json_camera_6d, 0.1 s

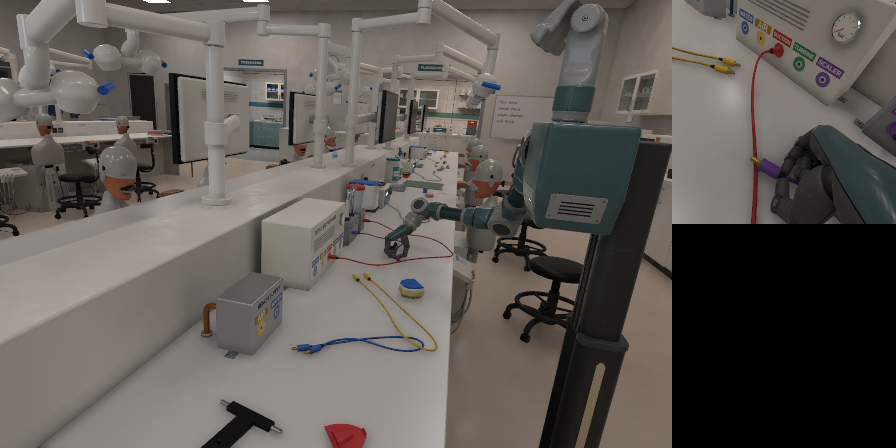R 226 134 1527, -2 100 -3, -99 -2 -13, 0, tips 18 35 106, 19 54 108, 6 43 74, -10 40 66, -21 39 60. Base. Camera 1385, 6 -96 -27
{"arm": {"position": [0.226, 0.134, 1.527], "rotation": [0.131, -0.024, -0.991, -0.991, -0.021, -0.130], "gripper": 0.000, "thumb": [0.018, 0.035, 0.106], "index": [0.019, 0.054, 0.108], "middle": [0.006, 0.043, 0.074], "ring": [-0.010, 0.040, 0.066], "little": [-0.021, 0.039, 0.060]}, "base": [0.000, 0.000, 0.000]}

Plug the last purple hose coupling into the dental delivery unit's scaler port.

{"arm": {"position": [0.225, 0.134, 1.527], "rotation": [0.131, -0.024, -0.991, -0.991, -0.020, -0.131], "gripper": 0.000, "thumb": [0.018, 0.038, 0.105], "index": [0.019, 0.050, 0.106], "middle": [0.006, 0.043, 0.073], "ring": [-0.010, 0.040, 0.064], "little": [-0.021, 0.039, 0.059]}, "base": [0.000, 0.000, 0.000]}
